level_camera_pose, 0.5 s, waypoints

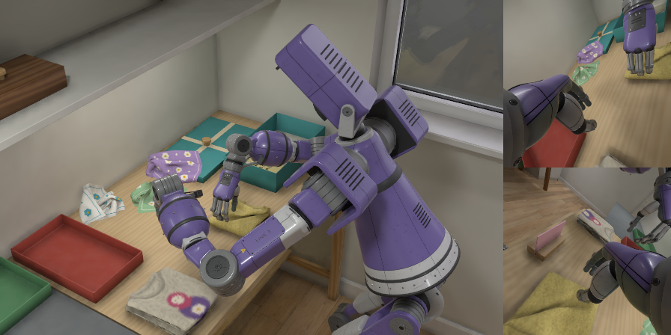R -74 1202 1545, 1 100 1, -46 2 -89, 41, tips 15 19 124, 21 74 125, 4 75 125, -12 74 122. L -239 1128 1407, 0 100 0, 30 0 -95, 30, tips 15 -24 124, 21 -69 125, 4 -70 125, -13 -70 121. Base. Camera 1281, 0 55 83, 100 0 0
R482801636501600501454502411041t500500500i500500500m500500500r500500500 L440782602500600500530500405030t500500500i500500500m500500500r500500500 B500500500

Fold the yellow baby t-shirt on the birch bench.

R481809635503600506454507411032t500506499i500496499m500498500r500499500 L440782602500600500530500405031t500501500
